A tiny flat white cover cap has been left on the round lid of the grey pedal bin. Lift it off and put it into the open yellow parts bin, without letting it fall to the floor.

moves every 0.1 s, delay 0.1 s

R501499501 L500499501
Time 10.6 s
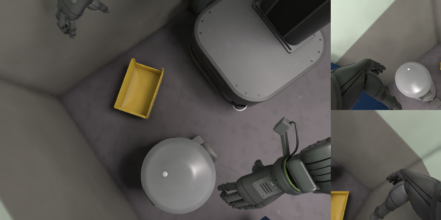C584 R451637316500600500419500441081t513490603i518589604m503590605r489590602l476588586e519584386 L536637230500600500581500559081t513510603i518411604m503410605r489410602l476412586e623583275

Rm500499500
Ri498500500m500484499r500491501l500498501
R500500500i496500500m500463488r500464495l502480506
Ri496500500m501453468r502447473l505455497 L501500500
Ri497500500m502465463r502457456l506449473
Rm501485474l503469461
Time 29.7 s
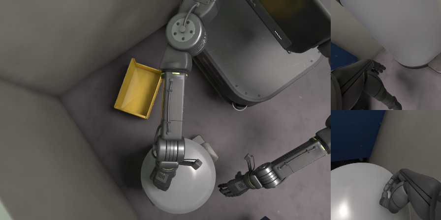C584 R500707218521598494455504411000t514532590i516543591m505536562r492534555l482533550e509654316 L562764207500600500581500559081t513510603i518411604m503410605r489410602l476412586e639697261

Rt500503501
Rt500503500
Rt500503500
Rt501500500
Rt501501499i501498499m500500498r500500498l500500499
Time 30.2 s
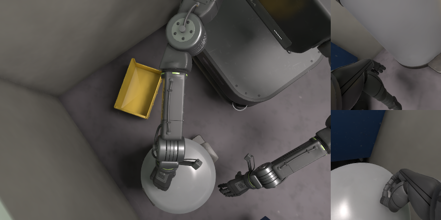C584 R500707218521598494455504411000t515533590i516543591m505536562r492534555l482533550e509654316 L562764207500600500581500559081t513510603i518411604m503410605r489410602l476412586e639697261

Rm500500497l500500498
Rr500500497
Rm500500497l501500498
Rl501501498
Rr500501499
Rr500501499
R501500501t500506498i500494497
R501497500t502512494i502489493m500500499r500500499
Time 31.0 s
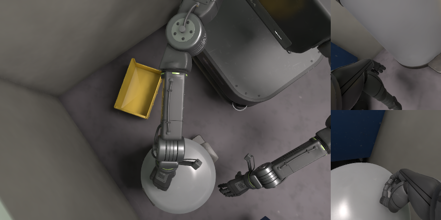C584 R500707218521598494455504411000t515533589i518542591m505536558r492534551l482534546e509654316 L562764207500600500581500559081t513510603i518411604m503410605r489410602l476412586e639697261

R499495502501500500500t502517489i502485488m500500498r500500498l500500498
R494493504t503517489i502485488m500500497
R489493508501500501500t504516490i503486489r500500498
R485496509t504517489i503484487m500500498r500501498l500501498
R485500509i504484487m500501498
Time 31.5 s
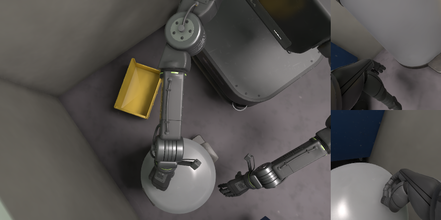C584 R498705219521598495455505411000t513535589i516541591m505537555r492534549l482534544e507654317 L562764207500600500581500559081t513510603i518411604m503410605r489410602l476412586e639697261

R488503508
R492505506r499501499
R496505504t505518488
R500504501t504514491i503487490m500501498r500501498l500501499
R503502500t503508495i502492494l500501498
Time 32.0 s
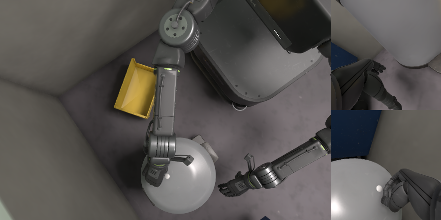C584 R494707221520598495455505411000t513535590i516541591m505538553r491536547l482535543e505655318 L562764207500600500581500559081t513510603i518411604m503410605r489410602l476412586e639697261

R506501498t502503498i501497497m500501498r500501498
R507501498t502500499i501500499m500500499r500501499l500499500
R508500497m500499502r500499502l500499502
R509500496t501500500m500499504r500499503l501499503
R510500496m500499505r500499504l501499503
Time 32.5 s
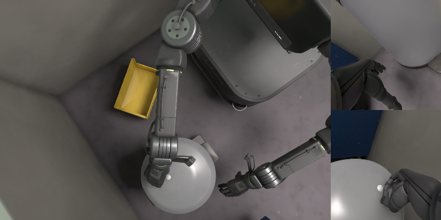C584 R496707220520598495455505411000t514534589i517542590m505538552r492536547l481535542e507655317 L562764207500600500581500559081t513510603i518411604m503410605r489410602l476412586e639697261

R511500496r500499503
R509500497l500499502
R508500497m500500501
R505499498t500499500i500501500m500500501r500500501
R503497500t500493501i500507501m500499503r500500502l500500501
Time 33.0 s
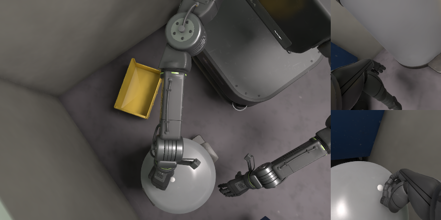C584 R499707218520598495455505411000t514534589i517542590m505537557r492535550l482533546e510654315 L562764207500600500581500559081t513510603i518411604m503410605r489410602l476412586e639697261

R501495501t500487502i499515502m500500505r500500503l500499503
R502494501t500486502i499517502m500500505
R505494499i498511500l500500503
R509496496t500496500r500500502
R510497495t500500499i498501499
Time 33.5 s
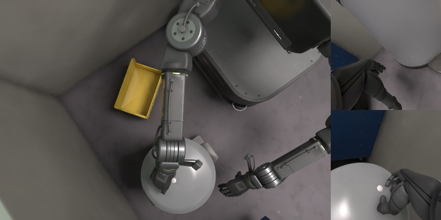C584 R500705218520598495455505411017t514519591i516560592m505537562r492535554l482533549e510654315 L562764207500600500581500559081t513510603i518411604m503410605r489410602l476412586e639697261

R508499497i499500500
R504500499500500500500i499499500r500499501l501500500e506495496
R502501501
Rt500501500i500499500
hold
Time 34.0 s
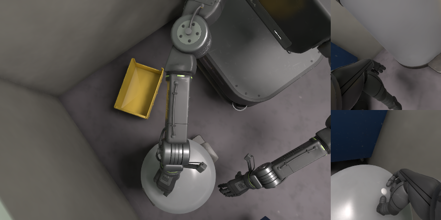C584 R503706217520598496455505411016t514519590i514559591m505537562r492534556l482533550e512652314 L562764207500600500581500559081t513510603i518411604m503410605r489410602l476412586e639697261

hold
hold
R500499501
R500498501e501499498 L500502500e500503500
Re498501499 L500506500e500508500
Re496505501 L500512500e500514500
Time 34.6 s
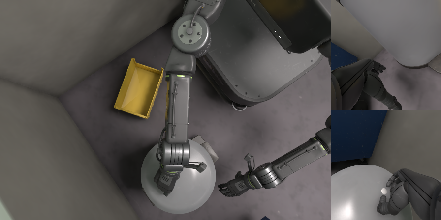C584 R503706217520598496455505411015t514520590i514559591m505537562r492534556l482533550e512652314 L562764207500600500581500559081t513510603i518411604m503410605r489410602l476412586e639698261

Re494508501 L500516500e500518500
R500499501e495510501 L500518501e500520500
Re496509501 L500518501e500519500
Re497508500 L500514501e500516500
hold
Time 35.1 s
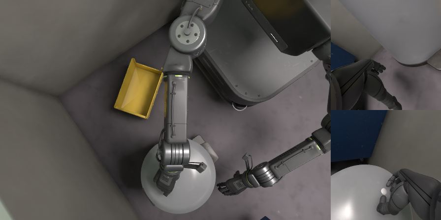C584 R503706216520598496455505411015t514520590i514559591m505537562r492534556l482533550e509655314 L562772207500600500581500559081t513510603i518411604m503410605r489410602l476412586e639705261

hold
hold
hold
R501501501
R502501500
R502502500
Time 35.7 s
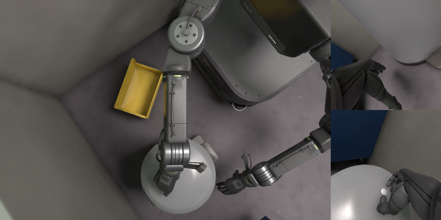C584 R503706216520598496455505411015t514520590i514559591m505537562r492534556l482533550e509656314 L562772207500600500581500559081t513510603i518411604m503410605r489410602l476412586e639706261

R501502500
hold
R500501501
R500501501
hold
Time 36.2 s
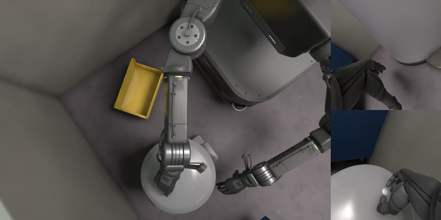C584 R503706216520598495455505411015t514520590i514559591m505537562r492534556l482533550e510656314 L562772207500600500581500559081t513510603i518411604m503410605r489410602l476412586e639706261

R501501501
hold
Rt500500501i499500501
hold
hold
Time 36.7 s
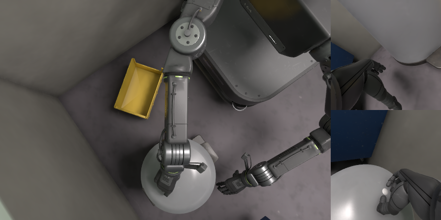C584 R503706216520598495455505411015t514520590i514559591m505537562r492534556l482533550e510656314 L562772207500600500581500559081t513510603i518411604m503410605r489410602l476412586e639706261

hold
Rt501502501i500498501
Rt501504500i501495500
hold
Rt500503500i500495500
R500501501t500502500i500496500
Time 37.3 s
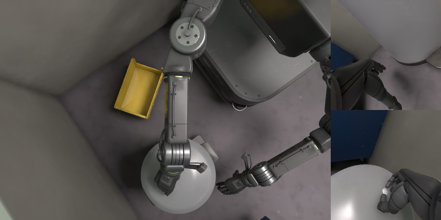C584 R503706216520598495455505411009t515524590i515554591m505537562r492534556l482533550e510656314 L562772207500600500581500559081t513510603i518411604m503410605r489410602l476412586e639706261

Ri500496501
Rt500502500i500496500
Rt500503501i500496501
Ri501496500
Rt500499500i500499500
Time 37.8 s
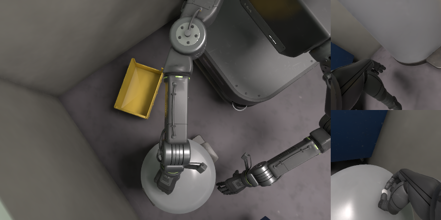C584 R503706216520598495455505411004t515526591i515549592m505537562r492534556l482533550e510656314 L562772207500600500581500559081t513510603i518411604m503410605r489410602l476412586e639706261

Rt500501499i500498499m500500498r500500498l500500499
Rm500500497l500500498
Rt500502499i500497499r500500497 L500499500
Rm500500497l500500498
hold
Rr500501498
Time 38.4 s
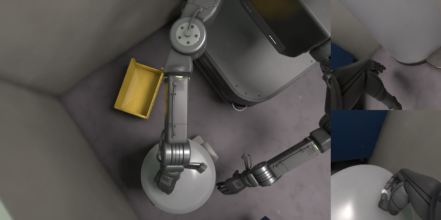C584 R503706216520598495455505411005t515526590i515549591m505537558r492534551l482533547e510656314 L562772207500600500581500559081t513510603i518411604m503410605r489410602l476412586e639706261

hold
R501499501 L500497500
R501492501e502492499 L500490500e500491500
R501483501e502483499 L500482500e500482500
R500475501e502475499 L500474500e499474500
R500473502e502474499 L500474501e499474500
R500479502e502479499 L500479501e499479500
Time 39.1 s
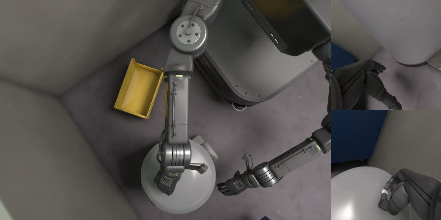C584 R503701216520598496455505411005t515526590i515549592m505537558r492535551l482533547e510650314 L562767207500600500581500559081t513510603i518411604m503410605r489410602l476412586e639700261

hold
hold
hold
L500498500
hold
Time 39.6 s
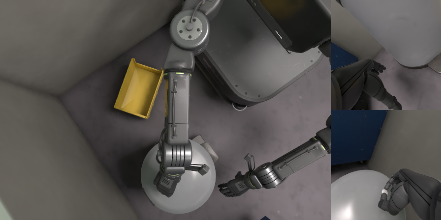C584 R503698216520598496455506411005t515526590i515549592m505537558r492535551l482533547e510647314 L562763207500600500581500559081t513510603i518411604m503410605r489410602l476412586e639697261

hold
R495498506
R488498511t500502500l500501499
R475498522500502500500t500501500i500498499
R464498532500504499500r500500501
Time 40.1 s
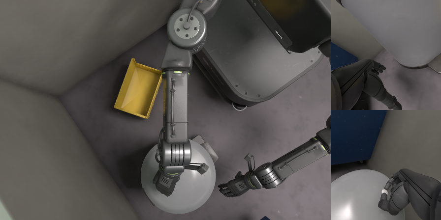C584 R501697218520598496455505411005t515526590i515549592m505537558r492535551l482534546e505647317 L562763207500600500581500559081t513510603i518411604m503410605r489410602l476412586e639697261

R456498540501506499500m500500501l500500501
R451498545501507499500e452499541
R449499547501507499500i500499499e456498543
R448501547501507498500m500500501e462499543
R448508546501508498500r500500501e468502541
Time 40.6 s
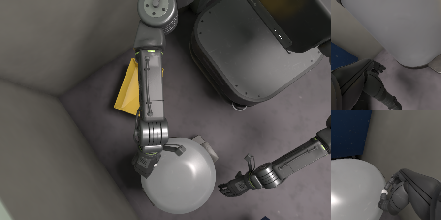C584 R483697233520598494447506415005t515526590i515549591m505537559r492535552l482534547e486647333 L562763207500600500581500559081t513510603i518411604m503410605r489410602l476412586e639697261

R450515545501508498500
R453526542501508499500l501499501
R456534540501508499500
R461543535501508499500
R465550532501508499500i500499500
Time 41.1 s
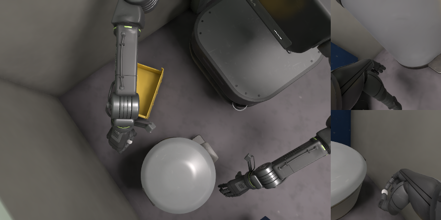C584 R464706249522597493439508421005t515526590i515549591m505537559r492535553l483533548e478652346 L562763207500600500581500559081t513510603i518411604m503410605r489410602l476412586e639697261

R469554529501508499500
R470556527500508500500e504526509
R472555526500507500500i500498499e506525505
R474553524500507500500t500502499
R479543520500506500500
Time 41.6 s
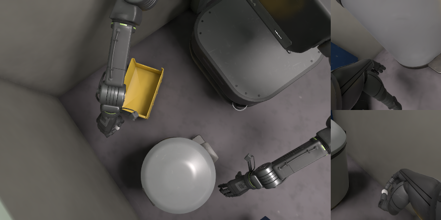C584 R450729261522597491430510429004t515526590i515549592m505537559r492535553l483533548e479662350 L562763207500600500581500559081t513510603i518411604m503410605r489410602l476412586e639697261

R485531515500505500500
R491518509
hold
hold
hold
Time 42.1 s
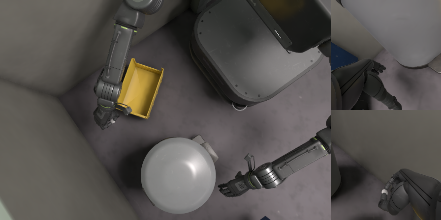C584 R446738264522597490427510432004t515526590i515549592m505537559r492535553l483533548e481667350 L562763207500600500581500559081t513510603i518411604m503410605r489410602l476412586e639697261

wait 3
R500499500
R500499499
hold
hold
R501499500
